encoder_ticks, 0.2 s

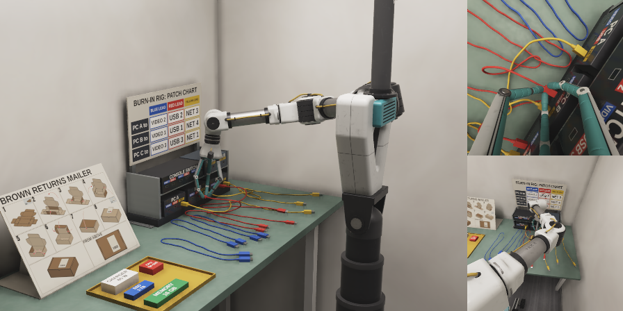R joints 76 35 -84 66 84 -76 28, 720 -275 58, 7 12 -99, 100 2 7, 10, tips 0 -10 199, 16 3 201, -7 3 199. Torso joints 417. Base. Camera -510 1583 781, 50 -83 -25, -86 -51 0
2909,2452,1097,2798,3001,1182,2366,10,0,-10,199,16,3,201,-7,3,199,417,0,0,2048

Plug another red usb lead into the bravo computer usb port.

2909,2450,1097,2794,3001,1184,2365,0,0,10,193,-2,10,195,-4,3,199,417,0,0,2048
